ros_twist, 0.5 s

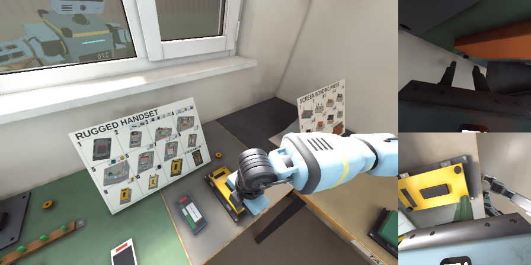R 370 -142 56, 0 0 -100, -88 -48 0, 0. L 364 794 37, 22 81 -54, -96 26 1, 39. Base. Head -3 41. Camera 190 -4 538, 75 -4 -66, -5 -100 0

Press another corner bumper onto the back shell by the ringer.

right_twist: {linear: {x: 0.000, y: -0.001, z: -0.025}, angular: {x: 0.00, y: 0.00, z: 0.00}}
right_gripper: {position: 0.000}
left_twist: {linear: {x: 0.000, y: 0.000, z: 0.000}, angular: {x: 0.00, y: 0.00, z: 0.00}}
left_gripper: {position: 0.039}
cmd_vel: {linear: {x: 0.000, y: 0.000}, angular: {z: 0.000}}
head: {pan: 0.00, tilt: 0.00}
